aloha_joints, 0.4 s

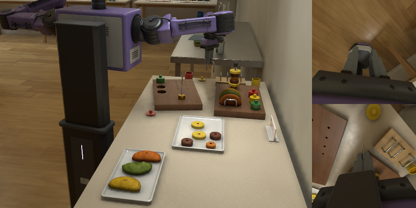R joints 126 77 48 106 -55 -97 -5, 466 -408 142, 0 -1 -100, 87 -50 1, 5. L joints 136 93 55 111 -44 -126 -76, 409 458 217, 0 0 -100, 65 -76 0, 28. Torso joints 810. Base. Camera -1322 -777 649, 86 32 -39, 35 -94 1
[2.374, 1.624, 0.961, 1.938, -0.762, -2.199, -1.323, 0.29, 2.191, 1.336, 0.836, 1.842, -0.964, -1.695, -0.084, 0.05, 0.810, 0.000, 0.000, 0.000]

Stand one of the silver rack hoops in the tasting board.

[2.373, 1.625, 0.961, 1.938, -0.765, -2.197, -1.325, 0.29, 2.120, 1.373, 0.857, 2.220, -1.104, -1.638, -0.406, 0.00, 0.810, 0.000, 0.000, 0.000]
